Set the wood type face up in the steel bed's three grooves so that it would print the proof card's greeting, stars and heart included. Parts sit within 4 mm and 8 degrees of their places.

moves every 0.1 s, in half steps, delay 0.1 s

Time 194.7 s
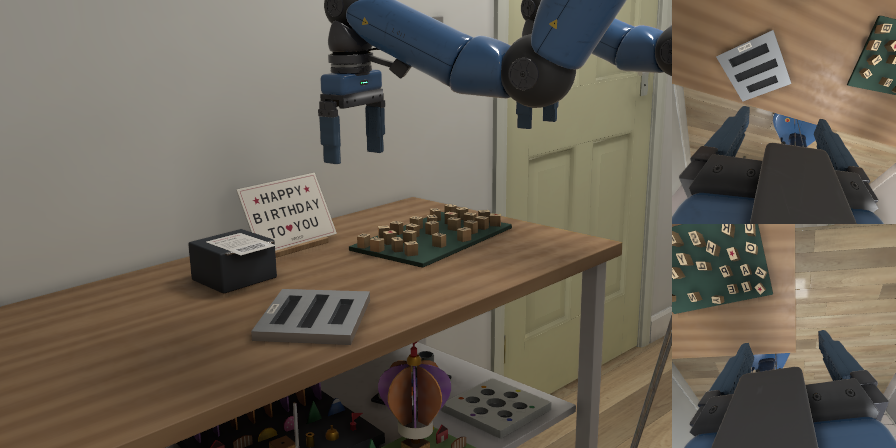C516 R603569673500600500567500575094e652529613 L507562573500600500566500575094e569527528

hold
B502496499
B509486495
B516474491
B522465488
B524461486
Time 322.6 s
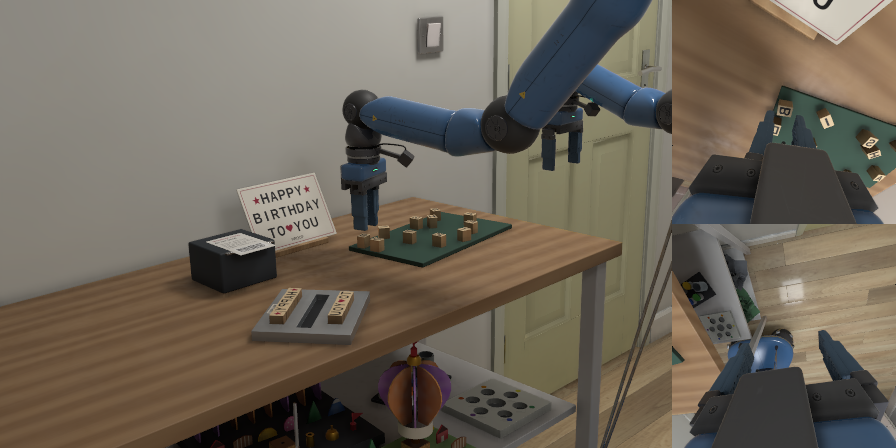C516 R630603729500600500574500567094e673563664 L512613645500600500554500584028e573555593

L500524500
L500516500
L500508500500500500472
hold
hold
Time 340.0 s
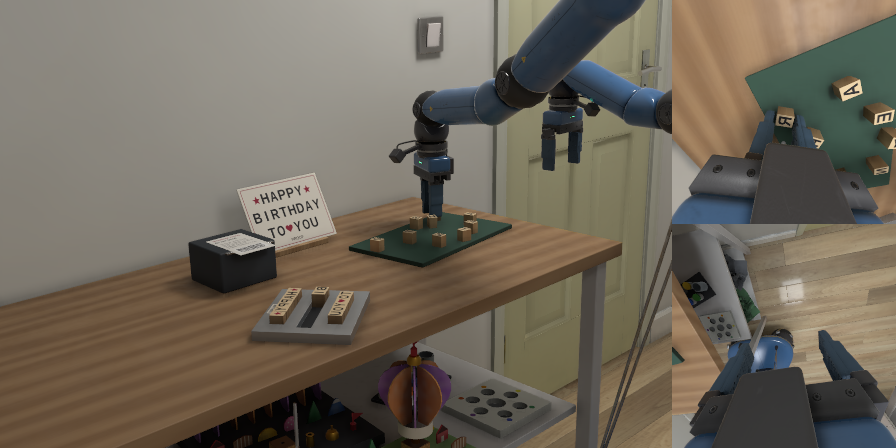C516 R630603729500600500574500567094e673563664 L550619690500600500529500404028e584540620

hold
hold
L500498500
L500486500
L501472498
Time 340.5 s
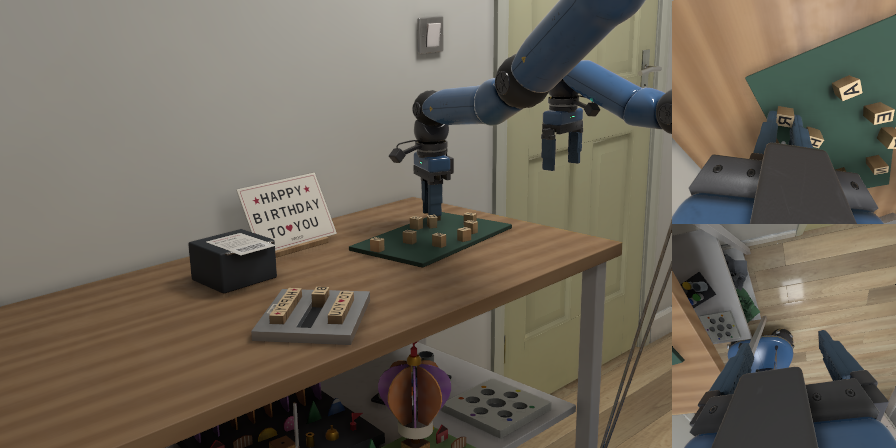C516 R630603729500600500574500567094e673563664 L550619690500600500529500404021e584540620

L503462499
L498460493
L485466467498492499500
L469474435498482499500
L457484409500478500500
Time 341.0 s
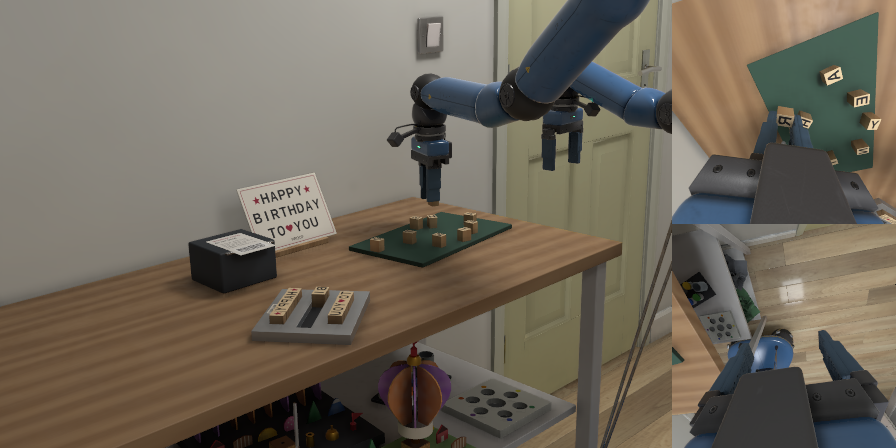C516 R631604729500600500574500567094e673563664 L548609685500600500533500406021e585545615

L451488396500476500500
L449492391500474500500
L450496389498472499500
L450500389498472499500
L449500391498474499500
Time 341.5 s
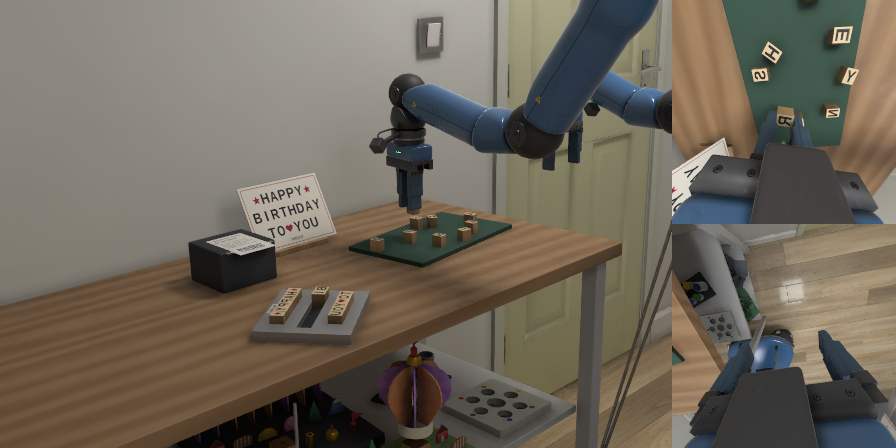C516 R630603729500600500574500567094e673563664 L535607659500600500553500415021e584558596

L449500391498474499500
L448500393500474500500
L449500391499474502500
L449500391499474502500
L450500394498474499500
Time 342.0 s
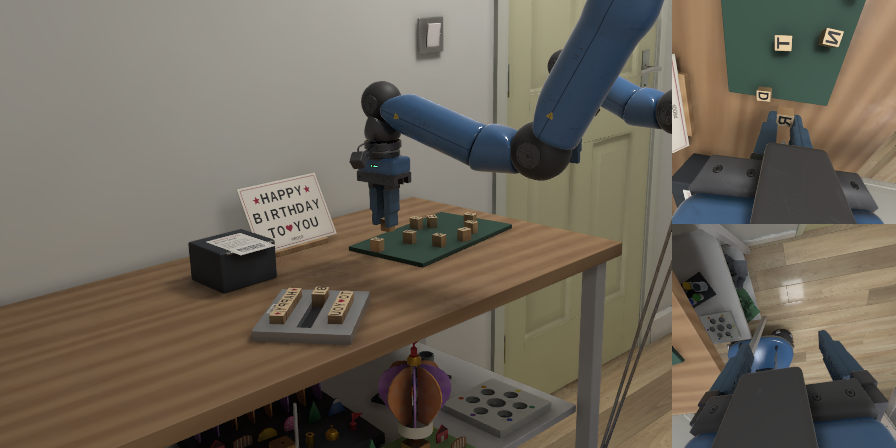C516 R630603729500600500574500567094e673563664 L520607626500600501574500433021e583564581

L450500394498474499500
L448500393499474502500
L448500393499474502500
L451500392498474499500
L451502392498474499500
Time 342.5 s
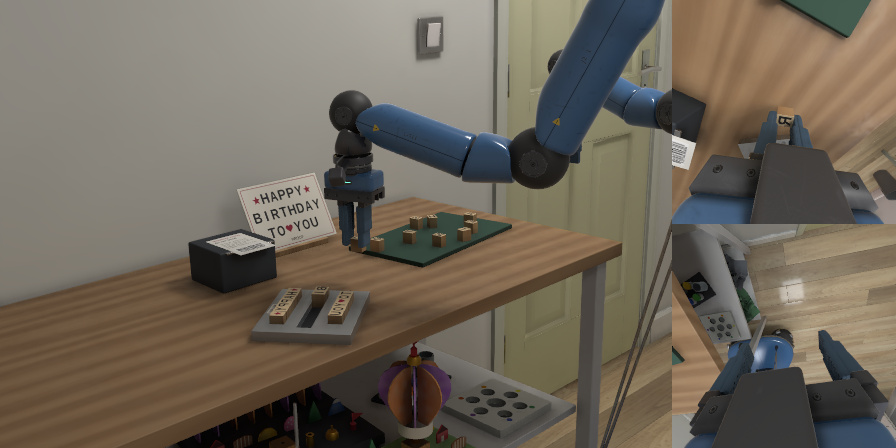C516 R630603729500600500574500567094e673563664 L506607596500600500589500453021e580565571

L450506394500474500500
L451510396499474502500
L455516409499476502500
L462520424500480500500
L475518446498486499500
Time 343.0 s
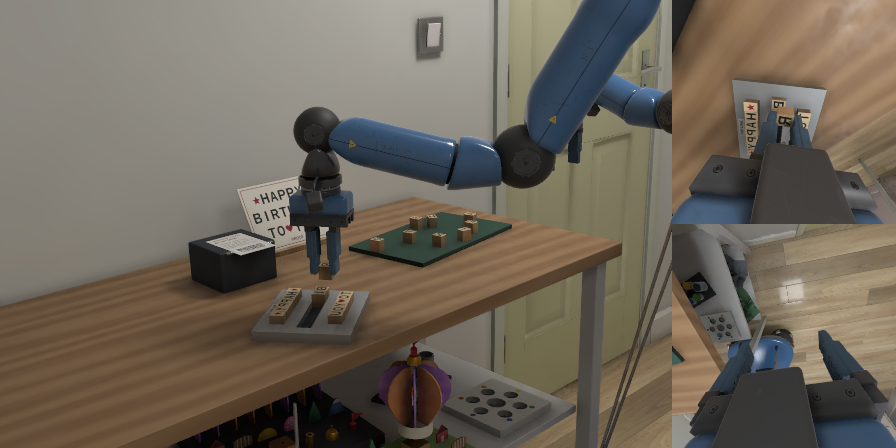C516 R630603729500600500574500567094e673563664 L493610569500600501597500476021e572562562

L485514467497492501500
L493508485
hold
hold
hold
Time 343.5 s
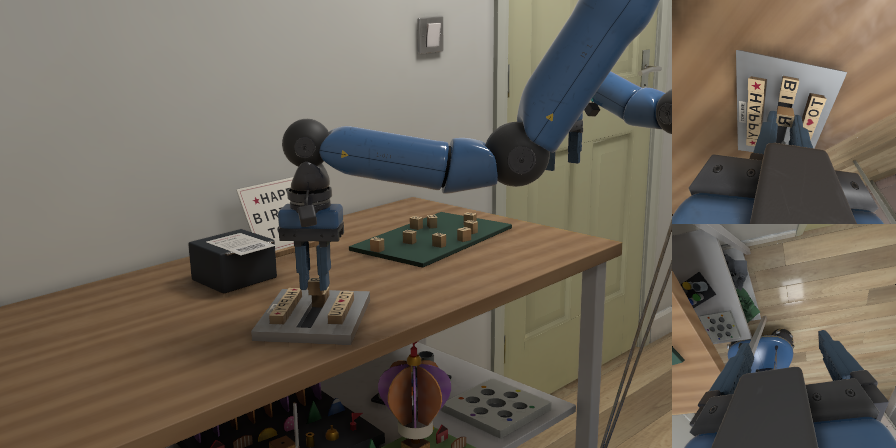C516 R630603729500600500574500567094e673563664 L489613562500600500598500481021e569561559

hold
L501514503
L501526503
L500524500
L500516500
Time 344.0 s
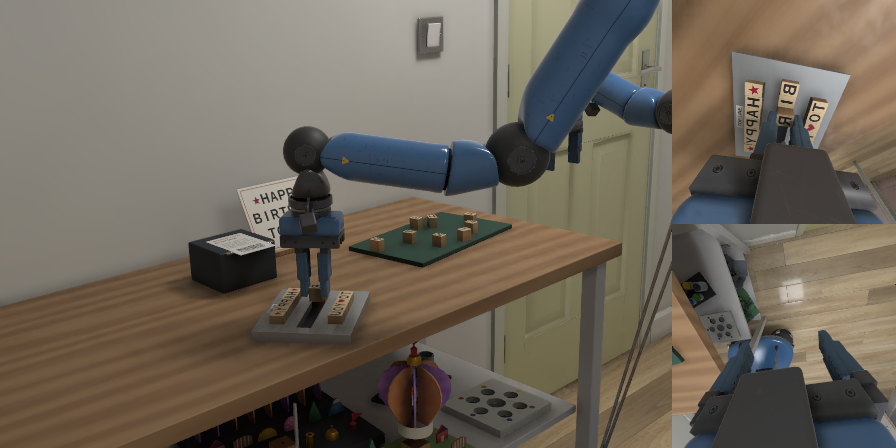C516 R630603729500600500574500567094e673563664 L490616563500600500598500481021e569561559

L500514500
L500514500
L501512503
L500506504
L501502503
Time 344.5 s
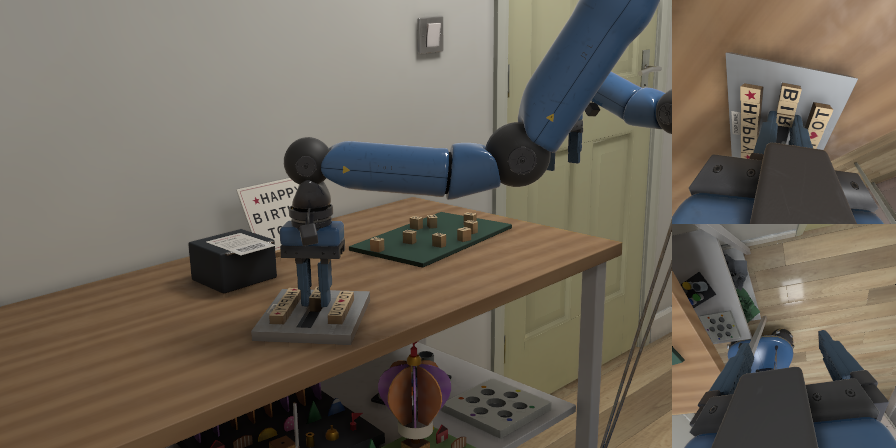C516 R630603729500600500574500567094e673563664 L490620563500600500598500481021e569561559

hold
hold
L502502501500500500510
L502502501500500500507
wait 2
L500488500
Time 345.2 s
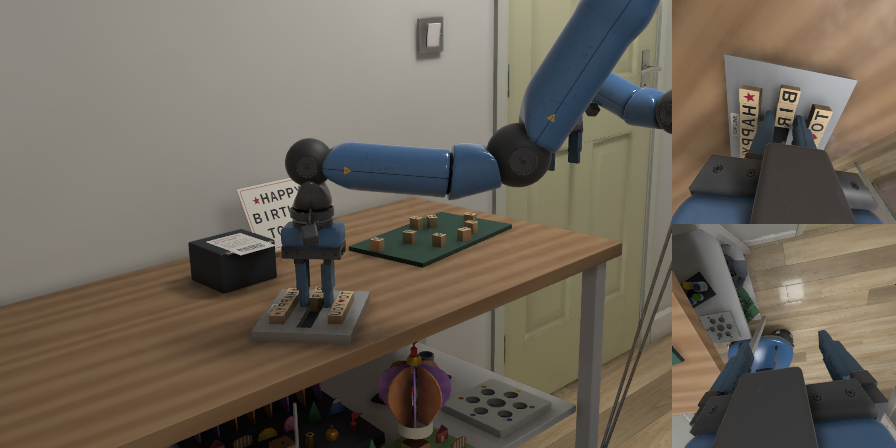C516 R630603729500600500574500567094e673563664 L490620563500600500598500481028e570561559

L500468500
L507458515500502500500
L521458542500506500500
L536466569500510500500
L546474588501512498500
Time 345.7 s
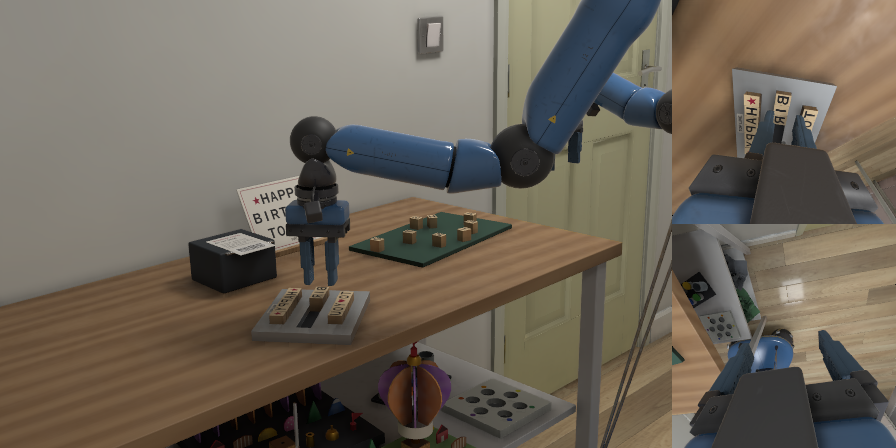C516 R630603729500600500574500567094e673563664 L493612569500600500598500478028e571562561

L549482597501514498500
L552490601500514500500
L553494599500514500500
L551496598501514498500
L550496600503514499500
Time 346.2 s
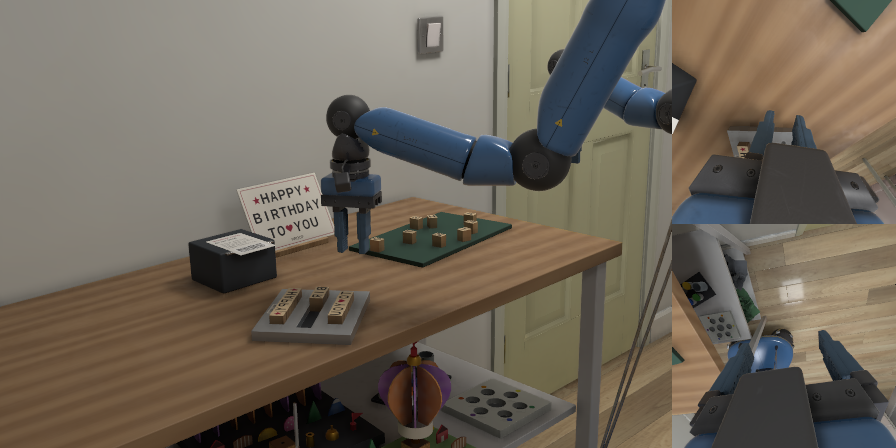C516 R630603729500600500574500567094e673563664 L507608597500600499594500465028e580565569

L552496601502516501500
L552496601500516500500
L550496600501514498500
L550498600501514498500
L550502600500514500500
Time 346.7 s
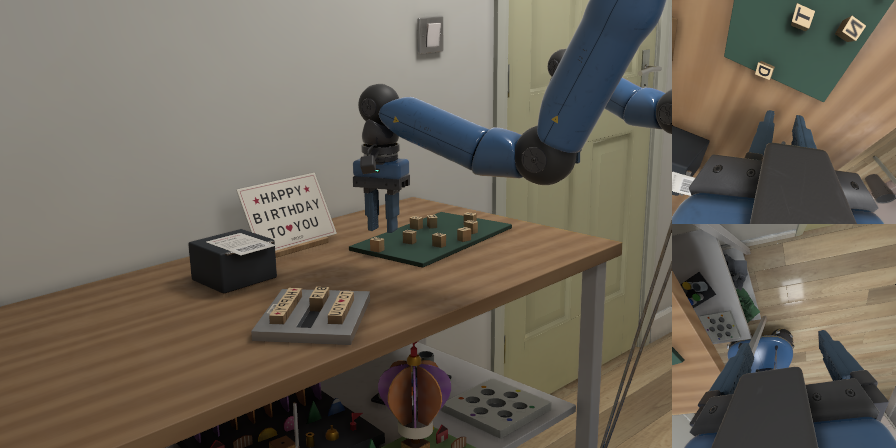C516 R630603729500600500574500567094e673563664 L520607622500600500589500454028e584565578

L549508593502512501500
L543514580503512499500
L531518561501510498500
L519516539502506501500
L509512521
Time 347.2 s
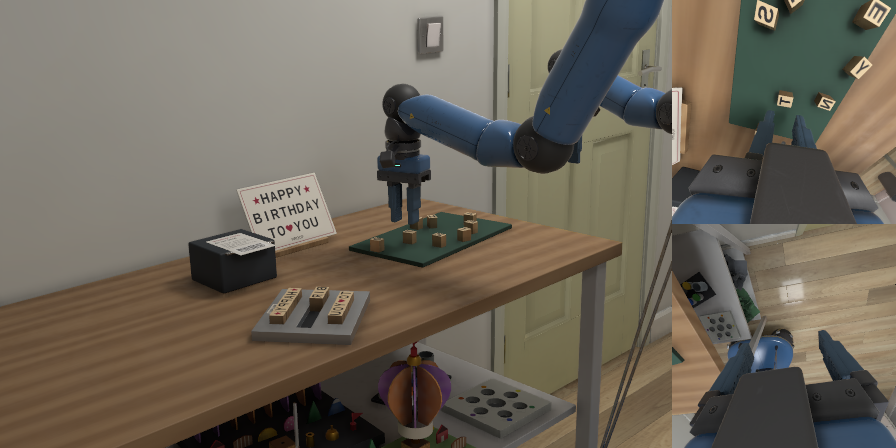C516 R630603729500600500574500567094e673563664 L532611646500600499582500443028e586563588

L504504508
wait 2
L501500498
hold
L500502500
L500514500
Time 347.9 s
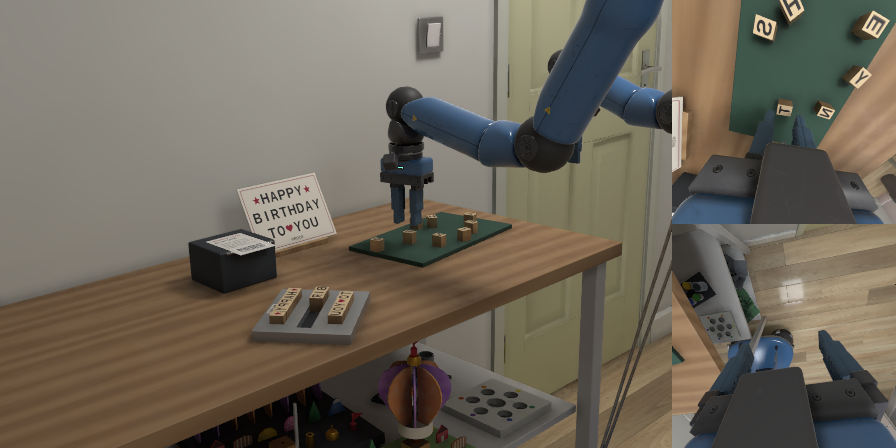C516 R630603729500600500574500567094e673563664 L533612648500600500582500443028e587563589

L500528500
L501532498500502500500
L501526498
L500516500
L500508500500500500472
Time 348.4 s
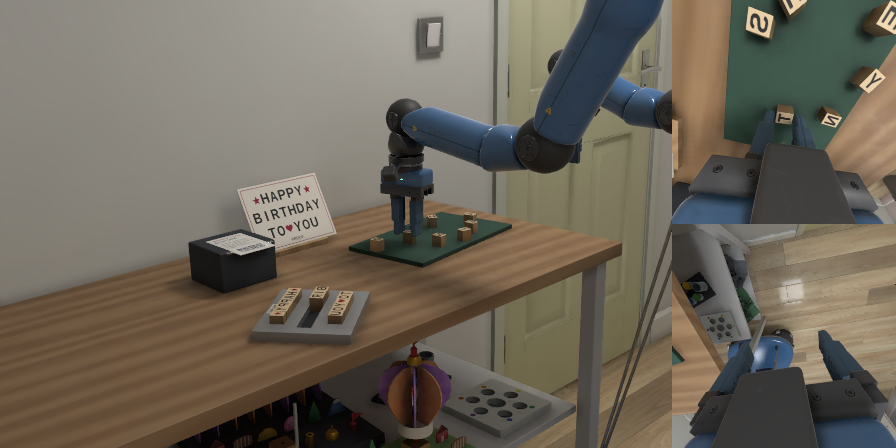C516 R630603729500600500574500567094e673563664 L533618648500600500581500442028e587563588

hold
hold
hold
hold
hold
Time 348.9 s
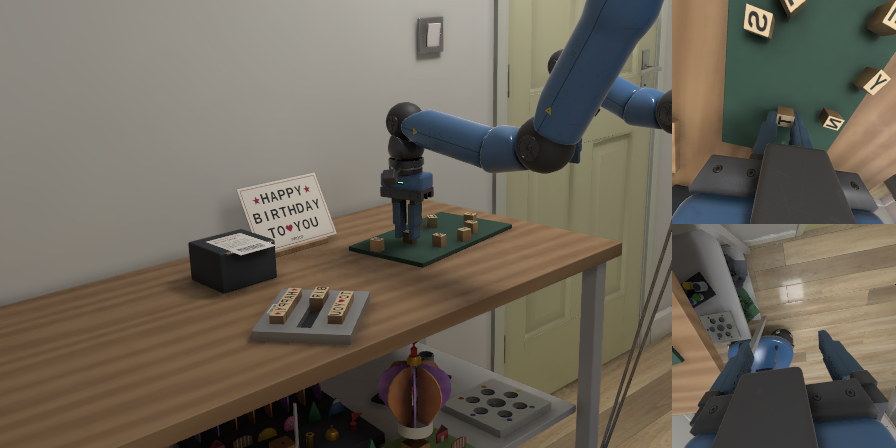C516 R630603729500600500574500567094e673563664 L533619648500600500581500442022e587563588

L500498500
L500486500
L500472500
L500462500
L498458495500498500500
L485462467500494500500
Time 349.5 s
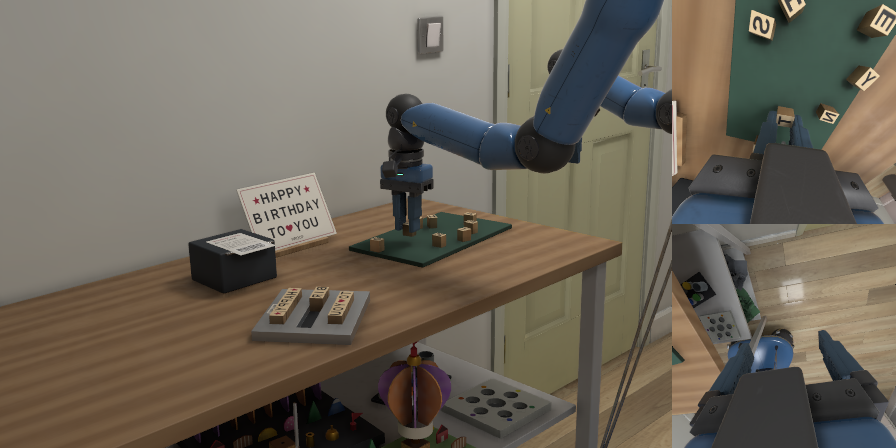C516 R630603729500600500574500567094e673563664 L533614648500600500581500442021e587563588

L469472435498492499500
L456482411498488499500
L450488400500486500500
L448494393500486500500
L448498393500486500500
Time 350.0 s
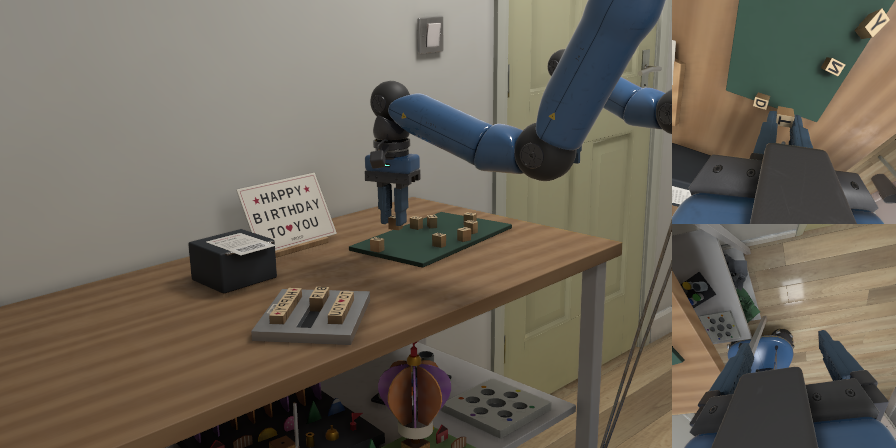C516 R630603729500600500574500567094e673563664 L524607630500600500586500450021e585565581

L449500396500486500500
L449500396498486499500
L447498395497486501500
L446498394499486502500
L448500393499486502500
